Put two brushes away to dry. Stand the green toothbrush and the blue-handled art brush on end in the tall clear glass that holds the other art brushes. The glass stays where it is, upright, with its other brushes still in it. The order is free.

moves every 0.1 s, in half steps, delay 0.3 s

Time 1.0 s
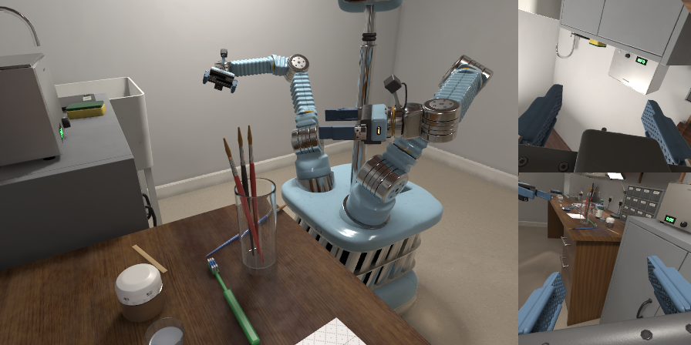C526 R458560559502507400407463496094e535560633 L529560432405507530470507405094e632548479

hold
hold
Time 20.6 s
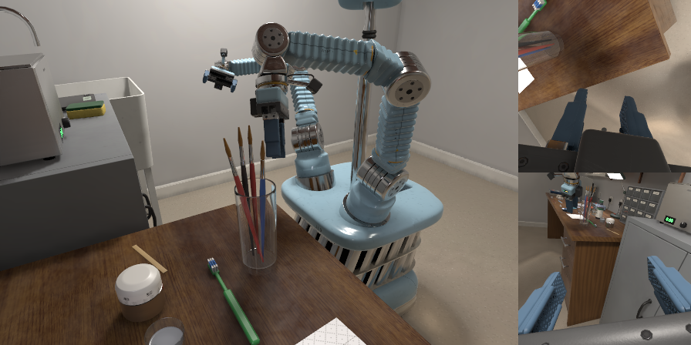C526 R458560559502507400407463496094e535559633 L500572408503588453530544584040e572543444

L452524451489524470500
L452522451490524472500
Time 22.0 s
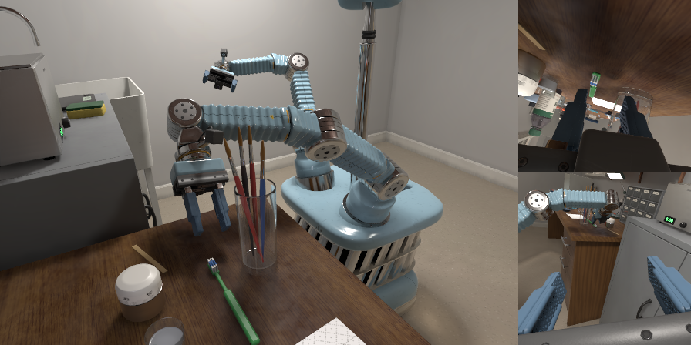C526 R458560559502507400407463496094e535560633 L472590368526562426590512542040e530571436

hold
L502496499
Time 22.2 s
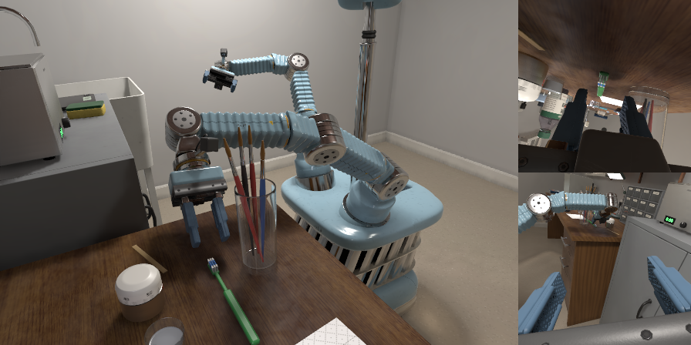C526 R458560559502507400407463496094e535560633 L472590364526561425591509540040e530572435

hold
hold
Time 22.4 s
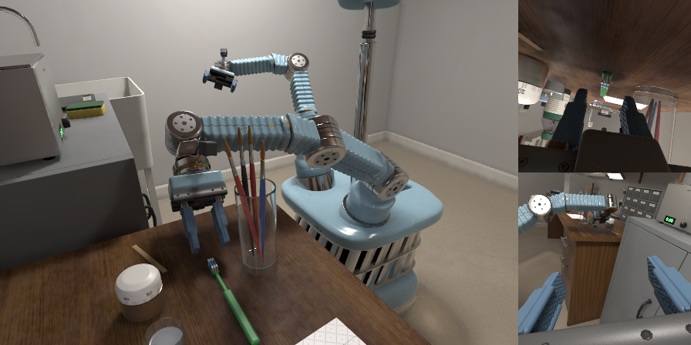C526 R458560559502507400407463496094e535559633 L472590363526560424592509539040e530572435

L505502496500502500490
L507508491
L508514483
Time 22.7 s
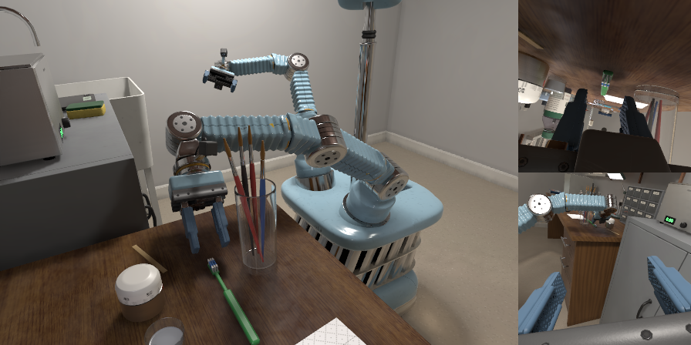C526 R458560559502507400407463496094e535559633 L472590363526560424592509539040e530572435

L507518482501502502500
L507518486
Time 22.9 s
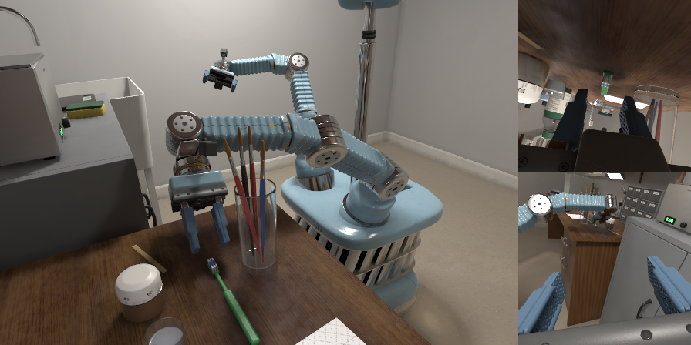C526 R458560559502507400407463496094e535559633 L473591362526560424592509538030e531571434

L507514491
L505510496
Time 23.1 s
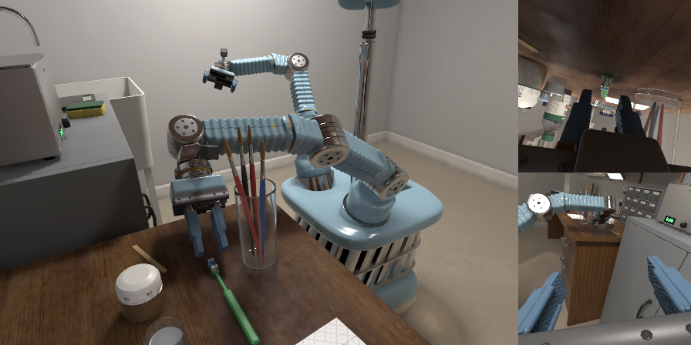C526 R458560559502507400407463496094e535560633 L473593361526560424592509538030e532572433

L503506497
hold
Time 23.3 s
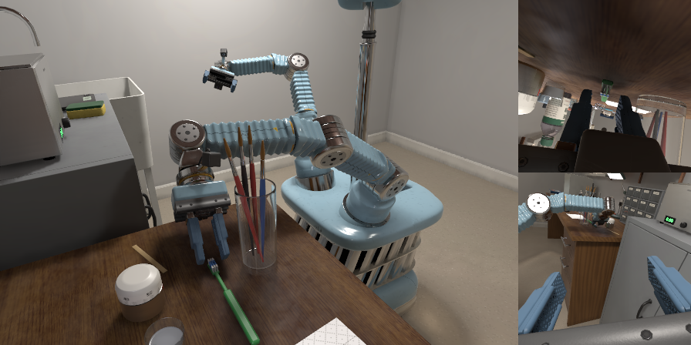C526 R458560559502507400407463496094e535559633 L473595359524560424592509537030e534571432

hold
L503498501500500500470
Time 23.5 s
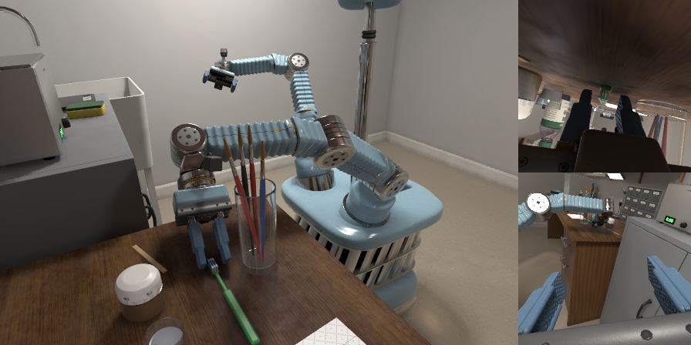C526 R458560559502507400407463496094e535559633 L474596359525560424592509537030e534571431

hold
hold
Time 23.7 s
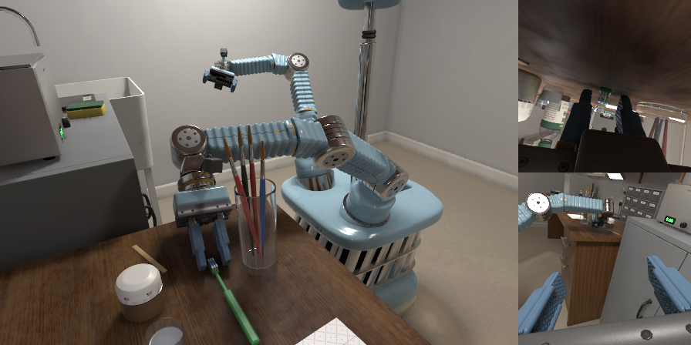C526 R458560559502507400407463496094e535559633 L474596359525560424592509537030e534571431

hold
hold
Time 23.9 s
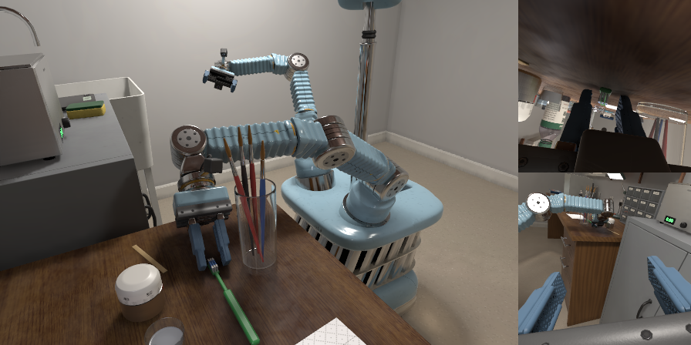C526 R458560559502507400407463496094e535559633 L474596359525560424592509537019e534571431

L500490504
L498484510
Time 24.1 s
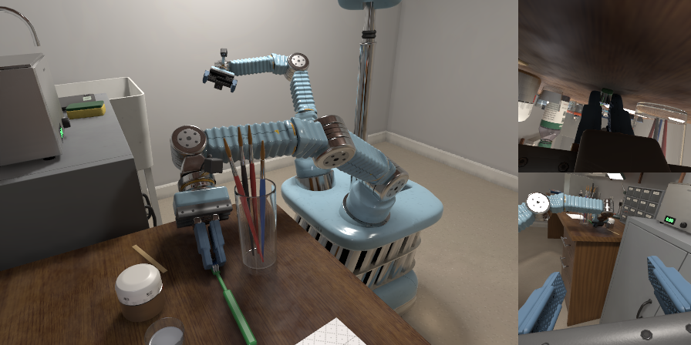C526 R458560559502507400407463496094e535559633 L474596359525560424592509537011e534571431

L495472519
L495466524
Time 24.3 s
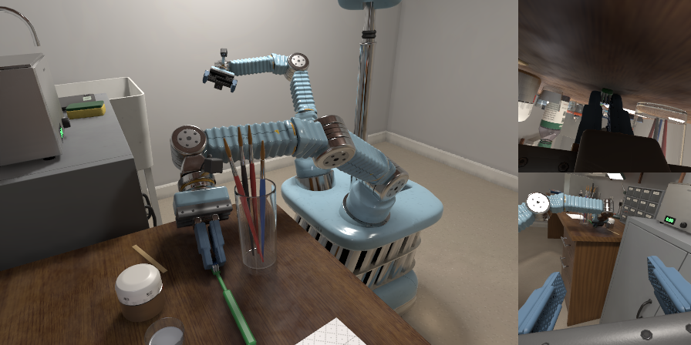C526 R458560559502507400407463496094e535559633 L474596359525560424592509537011e534571431

L496470521
L497478514
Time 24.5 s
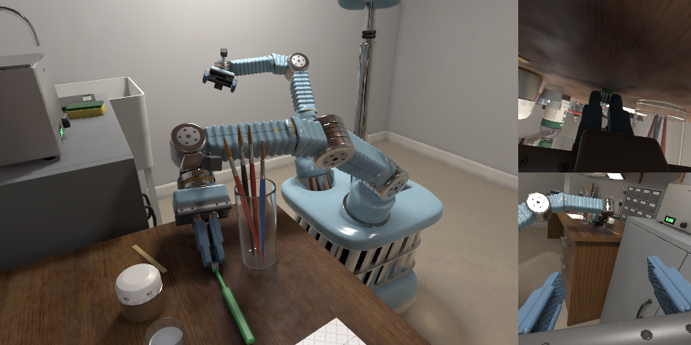C526 R458560559502507400407463496094e535559633 L473594360524560424592509537011e533571433

L501488506
hold
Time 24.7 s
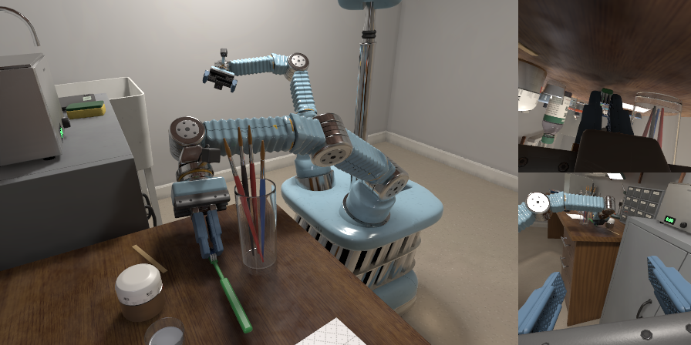C526 R458560559502507400407463496094e535559633 L473591363524560424592509537011e532570434

hold
L501494506502500504500e502502495
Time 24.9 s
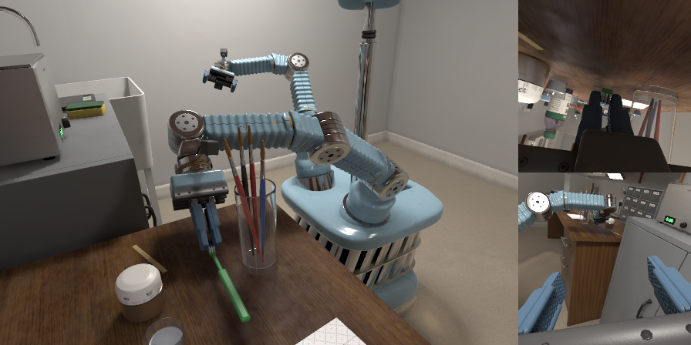C526 R458560559502507400407463496094e535559633 L472589364525560424592509537011e532570435

L497488514504500509500
L492478527506498519500
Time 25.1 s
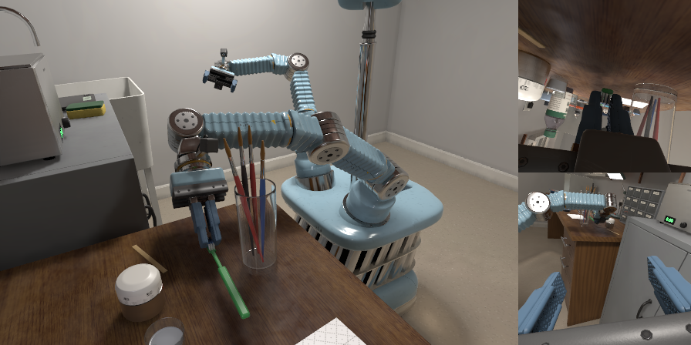C526 R458560559502507400407463496094e535559633 L472589364525560424592509537011e532570435

L488472538509496526500
L484466548513496534500
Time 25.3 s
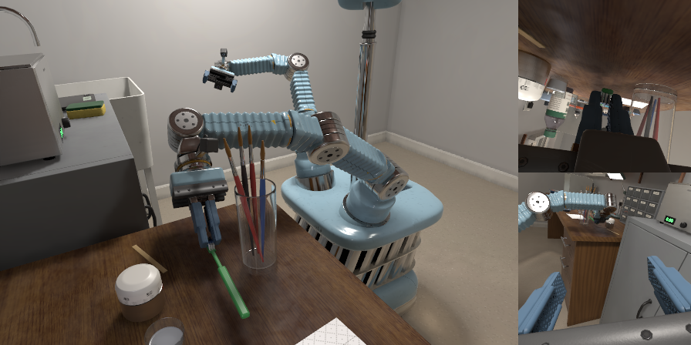C526 R458560559502507400407463496094e535559633 L472589365524561424592510537011e532570434

L483462551514496537500
L480460554514496537500
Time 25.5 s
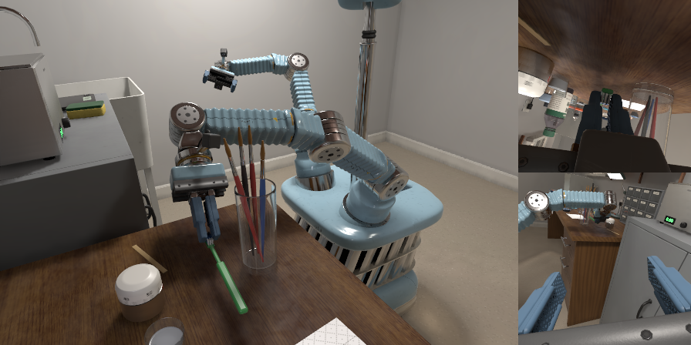C526 R458560559502507400407463496094e535559633 L471587368520564426591516538011e534568435

L480460554514496537500
L480458554512494538500
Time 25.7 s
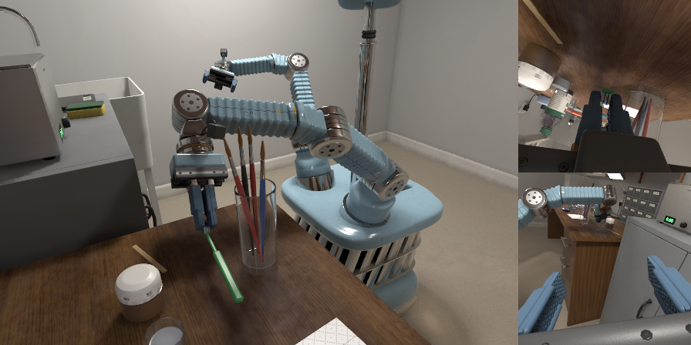C526 R458560559502507400407463496094e535559633 L469583373512570429588526541011e536565436

L482458554513496540500
L480458554515496539500
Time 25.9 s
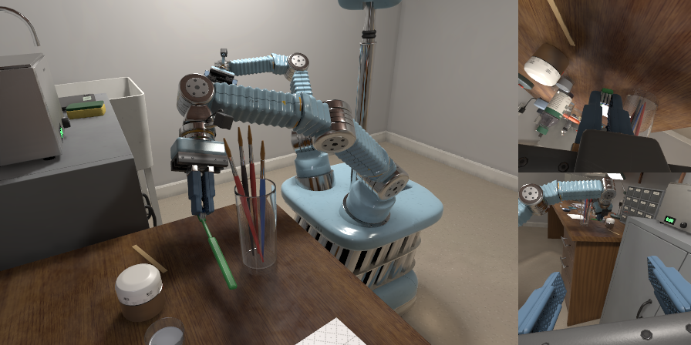C526 R458560559502507400407463496094e535559633 L467579379504574433583535543011e538562438

L483458551514496537500
L487460549514494537500
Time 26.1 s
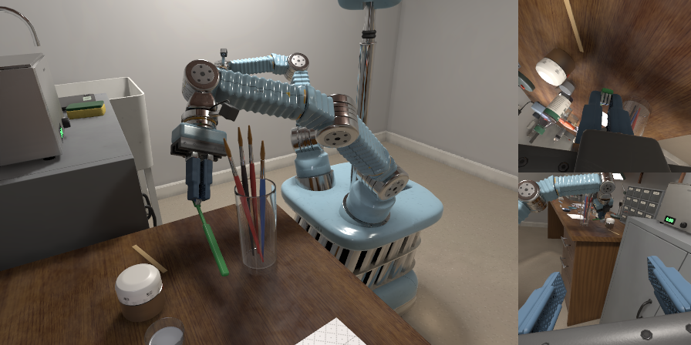C526 R458560559502507400407463496094e535559633 L464575385495577436577544547011e541559439

L495462544516492537500
L509468535517490534500e547480493
